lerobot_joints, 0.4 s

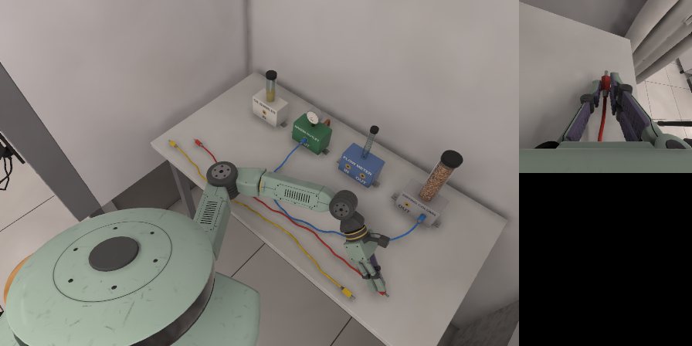R joints -18 85 83 112 60 56 18, 474 -435 48, -48 -63 -61, -88 35 32, 15. Torso joints 610. Base. Camera 40 -238 1026, 56 21 -80, 35 -94 0
{"j1.pos": -18.0, "j2.pos": 84.9, "j3.pos": 83.4, "j4.pos": 112.0, "j5.pos": 60.2, "j6.pos": 55.7, "j7.pos": 17.7, "grip.pos": 12, "t1.pos": 609.8, "forward.pos": 0.0, "left.pos": 0.0, "turn_left.pos": 0.0}

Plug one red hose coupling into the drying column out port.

{"j1.pos": -21.3, "j2.pos": 95.2, "j3.pos": 85.6, "j4.pos": 114.9, "j5.pos": 69.8, "j6.pos": 40.9, "j7.pos": -7.3, "grip.pos": 0, "t1.pos": 609.9, "forward.pos": 0.0, "left.pos": -0.1, "turn_left.pos": 0.0}
